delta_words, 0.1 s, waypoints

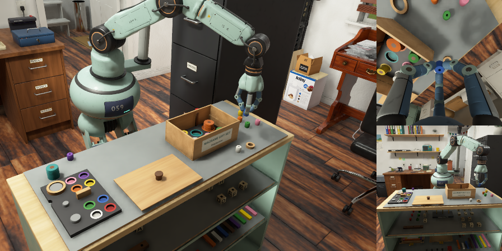R 263 558 1066, 1 100 0, 78 -1 -63, 17, tips 0 -15 146, 14 8 146, -15 9 146. Base. Camera 1506, 3 52 85, 100 -6 0

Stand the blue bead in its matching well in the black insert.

R left 23 up 4 near 18 tipaway 0 close 15t500509496i488493494m511494494 B500500500
